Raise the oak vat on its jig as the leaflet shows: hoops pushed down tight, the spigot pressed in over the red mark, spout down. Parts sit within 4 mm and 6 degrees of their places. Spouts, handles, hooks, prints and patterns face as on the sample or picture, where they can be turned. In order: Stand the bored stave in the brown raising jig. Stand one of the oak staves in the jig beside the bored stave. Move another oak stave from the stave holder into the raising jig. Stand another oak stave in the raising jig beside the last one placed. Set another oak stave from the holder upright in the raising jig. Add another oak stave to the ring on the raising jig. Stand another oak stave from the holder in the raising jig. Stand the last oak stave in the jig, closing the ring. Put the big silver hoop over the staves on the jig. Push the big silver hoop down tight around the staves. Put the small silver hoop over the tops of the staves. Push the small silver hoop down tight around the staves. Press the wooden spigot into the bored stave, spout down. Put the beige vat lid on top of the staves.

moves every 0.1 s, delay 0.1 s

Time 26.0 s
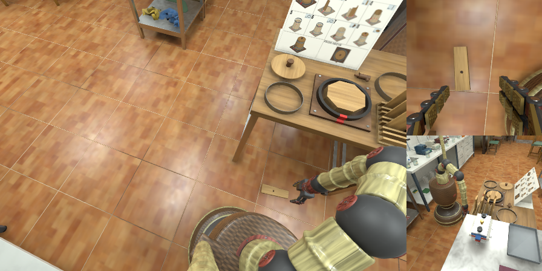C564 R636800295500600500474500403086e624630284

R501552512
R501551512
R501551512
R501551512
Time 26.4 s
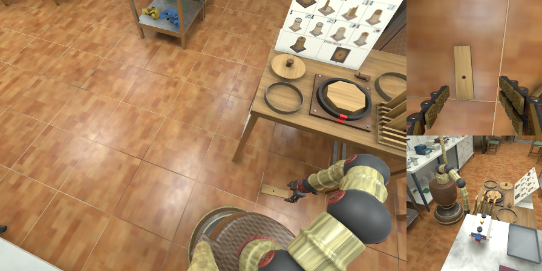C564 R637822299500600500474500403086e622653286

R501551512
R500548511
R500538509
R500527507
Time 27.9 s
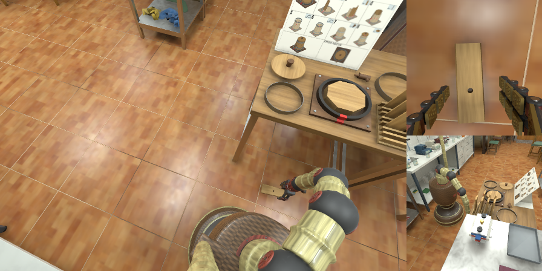C564 R638849305500600500475500403086e617679285

hold
hold
R501508502
R501518505
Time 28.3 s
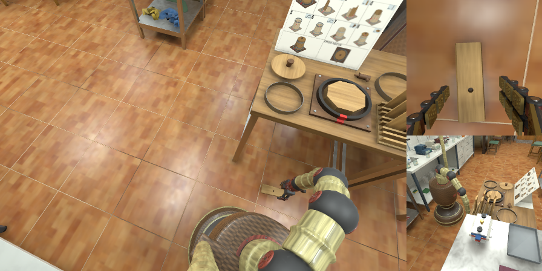C564 R638850306500600500475500403086e616680285

R500524505
R500522505
R500518503
R500515501
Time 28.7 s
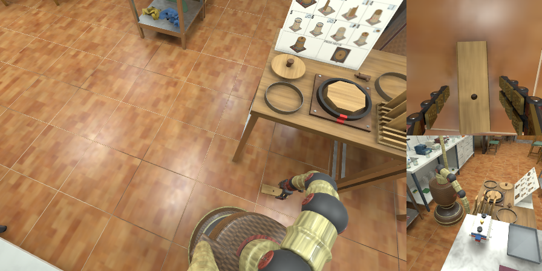C564 R638860308500600500475500403086e612692283

R501514501
R500514500
R500513500
R499512499
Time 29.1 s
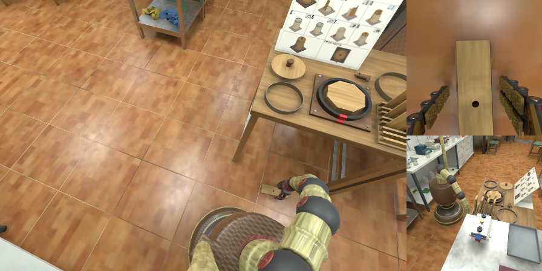C564 R638866308500600500475500403086e609700280

R500507500
hold
hold
R500498500500500500460
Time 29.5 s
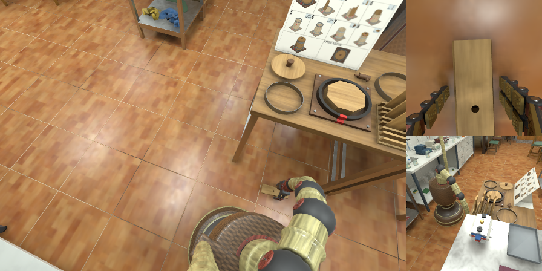C564 R638869308500600500475500403086e608703279

R500498500500500500460
R500498500500500500460
hold
R500498499500500500460
R500498500500500500460
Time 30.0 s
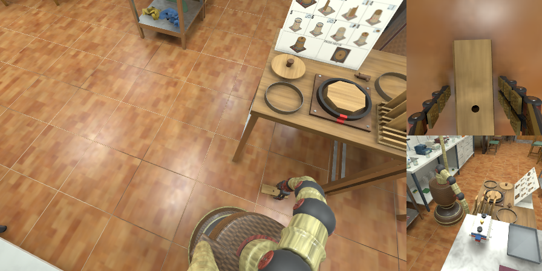C564 R638869308500600500475500403075e608703279

R500498500500500500460
R499498500500500500490
R499499500500500500490
R500499500500500500490
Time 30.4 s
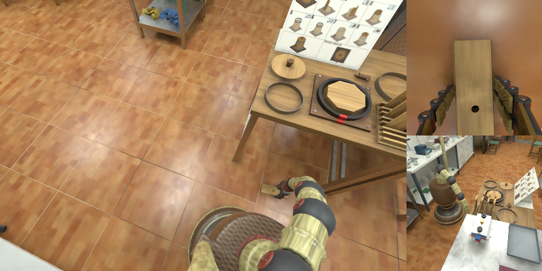C564 R638869308500600500475500403066e608703279

hold
R500499499
hold
hold
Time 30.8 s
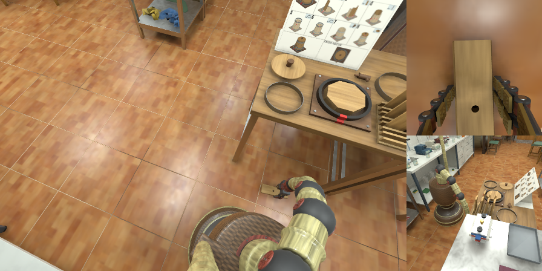C564 R638869308500600500475500403065e608703279

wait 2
R500498500
R500495500e498499499
R500490500e498494498
R500484500e498489498
R500479500e498485499
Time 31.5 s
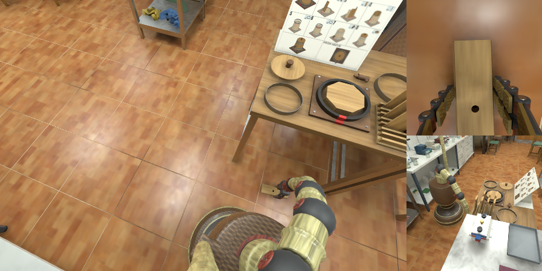C564 R638869308500600500475500403065e608703279

R500475500e499480500
R500472500e501476501
R500471500e501474501
R500472500e500477500
